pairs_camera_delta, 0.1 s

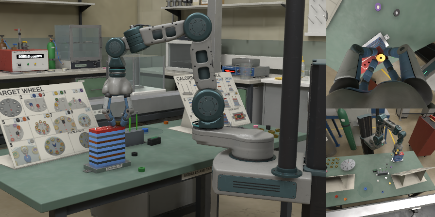R -162 44 1676, 0 99 17, 78 11 -61, 31, tips 0 -25 157, 25 0 157, 0 25 157, -25 0 157. Base. Camera 1342, 1 -99 -16

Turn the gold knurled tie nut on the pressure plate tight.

position x=+1 y=+0 z=+1 rotation rx=+0.0 ry=+0.5 rz=+0.1 grip=-6 thumb thumb_x=+0 thumb_y=+4 thumb_z=+0 index index_x=-4 index_y=+0 index_z=+0 middle middle_x=+0 middle_y=-5 middle_z=+0 ring ring_x=+5 ring_y=+0 ring_z=+0 | base forward=+0 left=+0 turn_left=+0.0
